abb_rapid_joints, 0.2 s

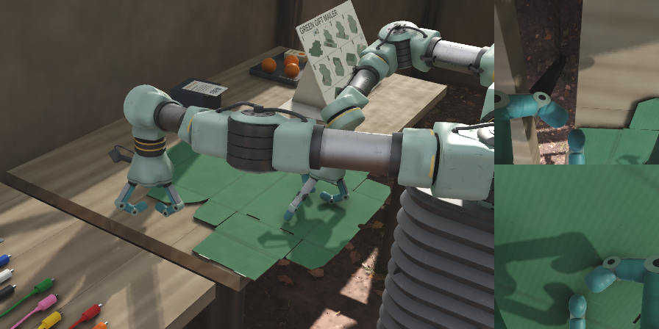R joints 89 18 -111 110 -133 80 -12, 453 -25 772, 17 7 -98, -5 -100 -8, 84, tips 0 -112 126, 17 9 108, -16 10 107. L joints 89 26 -101 45 -115 99 -69, 652 305 832, -2 3 -100, 55 -83 -4, 84, tips 0 112 126, 16 -9 108, -16 -10 109. Torso joints 297. Base. Camera -67 1107 1539, 46 -75 -48, -84 -55 5
T_ROB_R: MoveAbsJ [88.7,18.1,-110.8,110.3,-133.0,80.2,-11.7], vmax, fine, tool0;
T_ROB_R: g_MoveTo 83.8;
T_ROB_R: Set_thumb [0.0,-112.0,126.4];
T_ROB_R: Set_index [16.6,9.5,108.0];
T_ROB_R: Set_middle [-15.6,10.0,107.0];
T_ROB_L: MoveAbsJ [88.9,26.4,-100.7,44.7,-114.7,99.5,-69.1], vmax, fine, tool0;
T_ROB_L: g_MoveTo 84.0;
T_ROB_L: Set_thumb [0.0,112.2,126.0];
T_ROB_L: Set_index [16.3,-9.5,108.1];
T_ROB_L: Set_middle [-16.3,-9.6,108.5];
Set_torso [297.2];
Set_base [0.0,0.0,0.0];

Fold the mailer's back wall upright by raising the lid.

T_ROB_R: MoveAbsJ [89.2,17.3,-114.3,117.1,-148.4,83.1,-0.8], vmax, fine, tool0;
T_ROB_R: g_MoveTo 84.1;
T_ROB_R: Set_thumb [0.0,-112.8,126.1];
T_ROB_R: Set_index [16.7,9.5,108.0];
T_ROB_R: Set_middle [-16.1,10.0,108.1];
T_ROB_L: MoveAbsJ [88.8,26.2,-100.7,44.3,-114.7,99.5,-69.3], vmax, fine, tool0;
T_ROB_L: Set_thumb [0.0,111.6,126.6];
T_ROB_L: Set_index [16.4,-9.7,108.3];
T_ROB_L: Set_middle [-16.6,-9.4,108.2];
Set_base [0.0,0.1,0.0];
